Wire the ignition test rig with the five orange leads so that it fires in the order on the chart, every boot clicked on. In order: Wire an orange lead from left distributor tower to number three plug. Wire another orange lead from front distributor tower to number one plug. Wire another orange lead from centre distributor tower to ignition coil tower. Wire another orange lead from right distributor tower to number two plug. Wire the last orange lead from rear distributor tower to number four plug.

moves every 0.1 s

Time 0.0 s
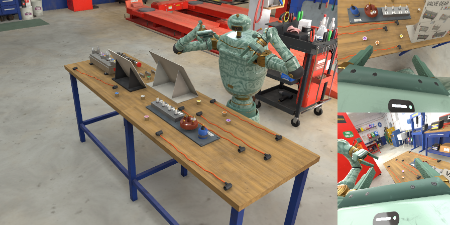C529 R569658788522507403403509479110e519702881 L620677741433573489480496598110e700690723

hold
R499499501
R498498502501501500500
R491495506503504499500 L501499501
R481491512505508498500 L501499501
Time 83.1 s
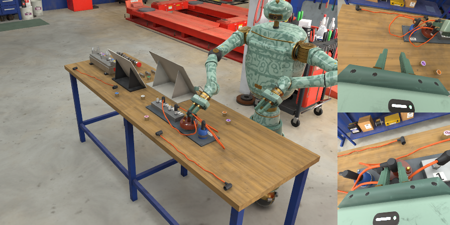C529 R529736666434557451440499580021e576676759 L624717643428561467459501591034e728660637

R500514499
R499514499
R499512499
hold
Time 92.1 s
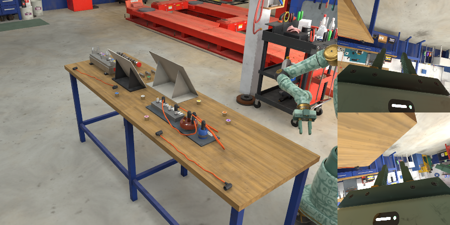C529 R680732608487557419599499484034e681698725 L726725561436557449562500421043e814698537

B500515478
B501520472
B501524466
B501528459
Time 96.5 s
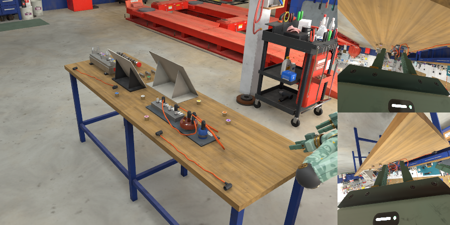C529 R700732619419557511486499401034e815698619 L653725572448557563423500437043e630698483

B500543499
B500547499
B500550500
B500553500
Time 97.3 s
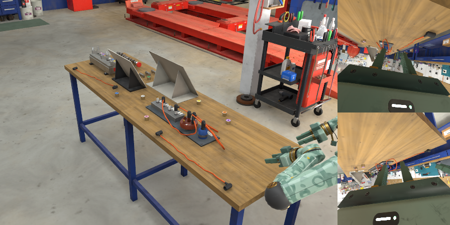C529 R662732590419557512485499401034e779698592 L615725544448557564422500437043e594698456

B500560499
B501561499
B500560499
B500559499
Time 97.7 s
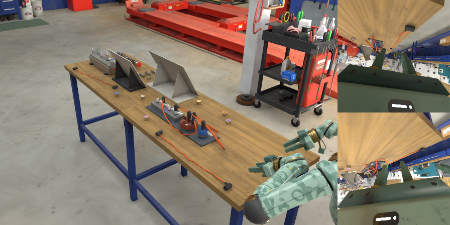C529 R640732574419557512485500401034e757698576 L593725528449557564422500437043e572698440

B500558500
B500556500
B500555499
B500553499
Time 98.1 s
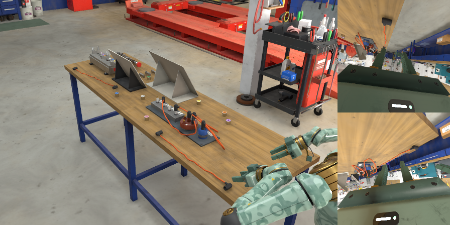C529 R620732559419557512485500401034e737698561 L573725513449557564422500437043e551698425

B500549500
B500545500
B500543500
B500539500
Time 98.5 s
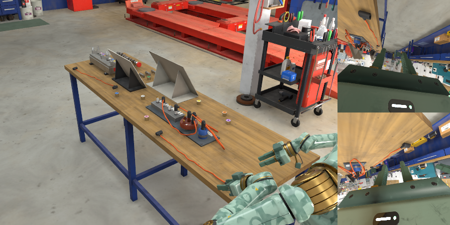C529 R604732547419557512485499401034e720698548 L556725501449557564422500437043e535698413

B500534499
B500530499
B500526500
B500520500
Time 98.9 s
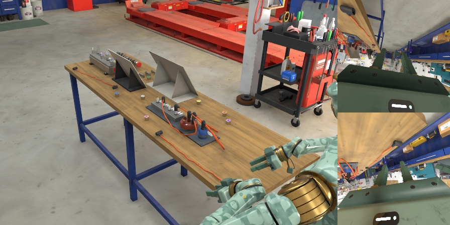C529 R593732539419557512485500401034e709698540 L545725493449557564422500437043e524698405

B500515500
B500511500
hold
B500502498
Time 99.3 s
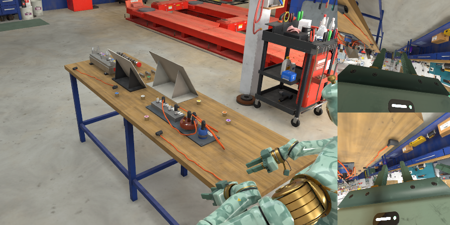C529 R589732536419557512485500401034e706698537 L541725490449557564422500437043e520698402

B500505493
B500510487
B500515480
B501519473
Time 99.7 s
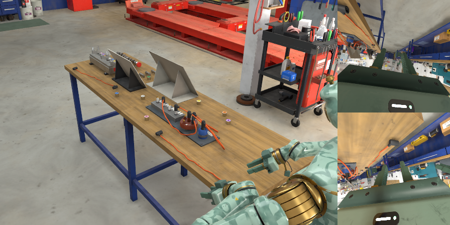C529 R590732536420557515481499402034e706698532 L541725492451557566420500441043e515698405

B501524467
B501528461
B501533455
B502537449
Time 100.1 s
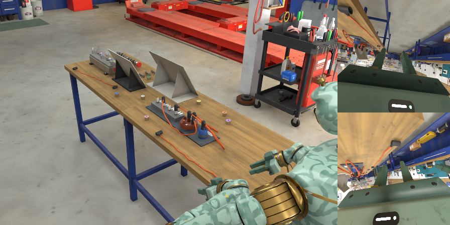C529 R593732535422557525469499405034e708698517 L539725497459557571413500450043e503698413

B502541444
B502544439
B503547435
B503550431
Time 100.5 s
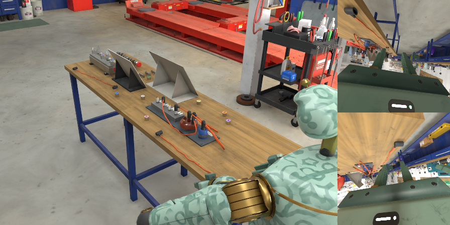C529 R597731532428557539452499412034e707698494 L536725505473557578405500467043e486698429

B503553427
B504555424
B504557422
B504558420
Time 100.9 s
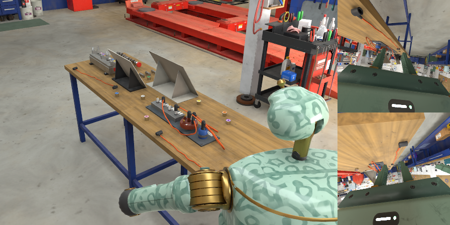C529 R601732528439557555433499426034e699698465 L536725515492557582400500490043e469698454

B505559419
B505560418
B504560418
B504560417
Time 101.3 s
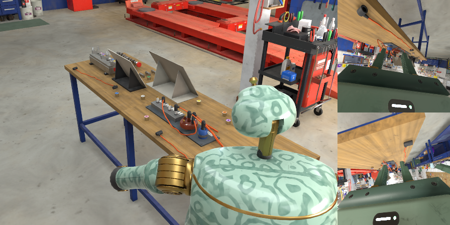C529 R604732523452557567418499442034e683698437 L537725525510557581401500512043e458698484

B504559418
B504558420
B504557422
B504555425
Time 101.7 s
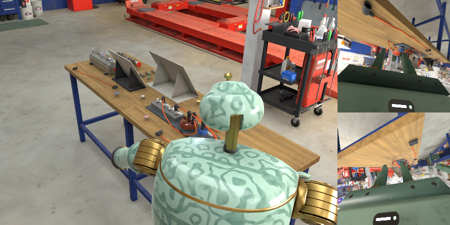C529 R606732516473557577406500467034e661698414 L543725537532557575408500540043e455698515

B504552428
B503550431
B503547435
B503545439
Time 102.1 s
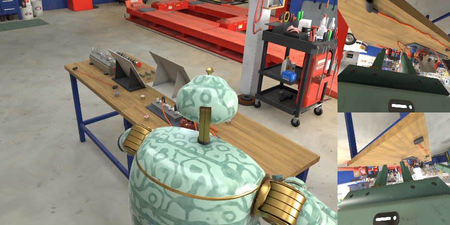C529 R606732511490557581401500488034e638698399 L549725544548557567419500558043e458698542

B502541444
B502537449
B501533455
B501528461
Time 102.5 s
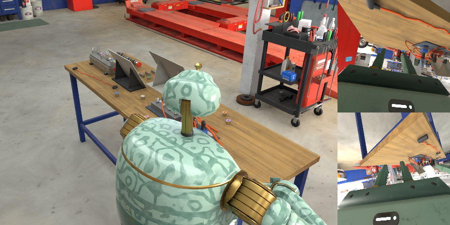C529 R606732508502557582400500503034e619698391 L554725549557557559428500569043e465698561

B501524467
B500520473
B500514480
B500510487
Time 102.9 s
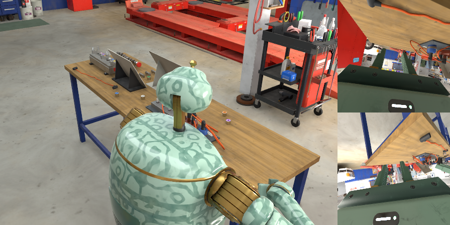C529 R605732505510557581401500513034e609698388 L557725551563557553435500576043e469698571

B500505494
B500503498
B500506500
B500511500
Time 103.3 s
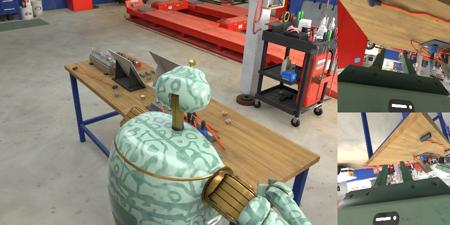C529 R604732505511557581401499514034e607698389 L558725552563557552436500577043e469698573

B499517500
B499523500
B499528500
B499533500
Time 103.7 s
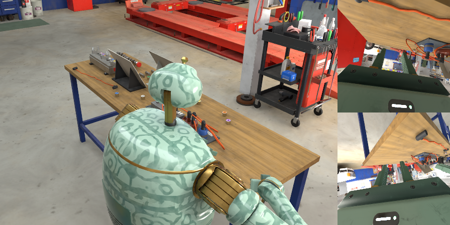C529 R598732513511557581401499514034e600698397 L551725560563557552436500577043e463698581

B499537500
B498542500
B498546500
B498549500
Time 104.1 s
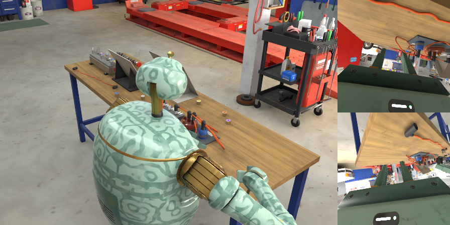C529 R586732527511557581401499514034e589698411 L540725574563557552436500577043e451698595

B498552500
B498555500
B498556500
B498557500
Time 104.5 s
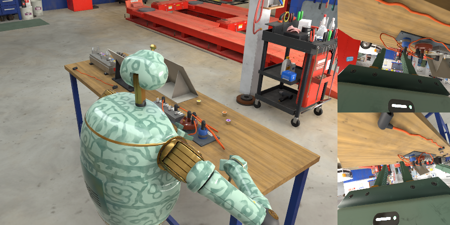C529 R571732546511557581401499514034e574698429 L524725593563557552436500577043e436698614

B498558500
B498558499
B498557500
B498556500
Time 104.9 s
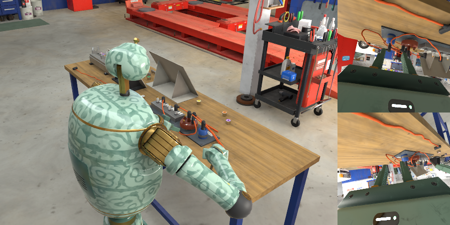C529 R557732564511557581401500514034e558698449 L510725610563557552437500577043e420698634

B498554500
B498552500
B498549500
B498546500
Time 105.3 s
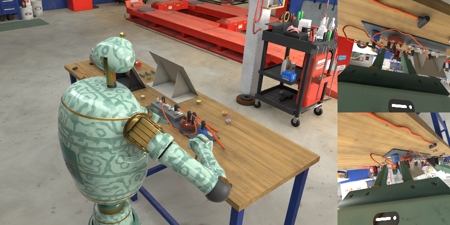C529 R540732584511557581401500514034e543698467 L494725631563557552436500577043e406698651

B498542500
B498537499
B499533499
B499528500
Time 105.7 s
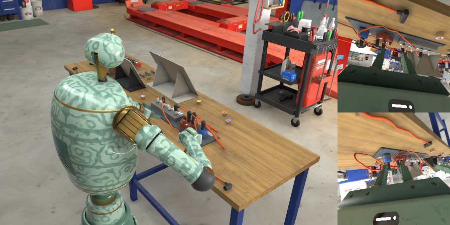C529 R530732597511557581401500514034e532698480 L483725644563557552437500577043e395698665

B499523500
B499517500
B500511500
hold
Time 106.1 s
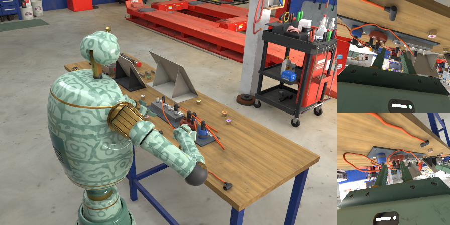C529 R525731603511557581401500514034e527698486 L478725650564557552437500577043e390698671

hold
hold
hold
hold
